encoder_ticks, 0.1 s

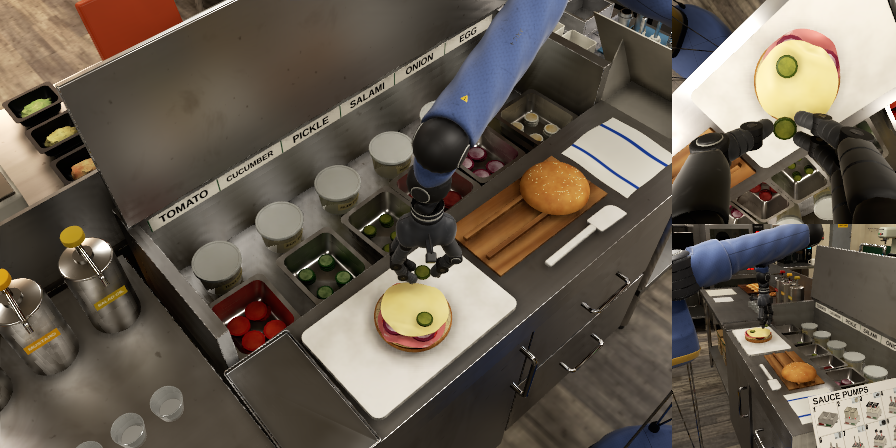R joints 103 4 -111 97 -69 10 152, 699 153 222, 1 -1 -100, 86 51 1, 26, tips 0 -25 176, 15 23 178, -15 24 178. Torso joints 788. Base. Camera 341 898 1369, 39 -51 -77, -84 -53 -7
3223,2097,782,3152,1265,2157,3774,26,0,-25,176,15,23,178,-15,24,178,788,0,0,2048

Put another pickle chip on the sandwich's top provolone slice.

3211,2075,783,3155,1270,2147,3798,23,0,-24,176,15,22,178,-15,21,177,786,0,0,2048
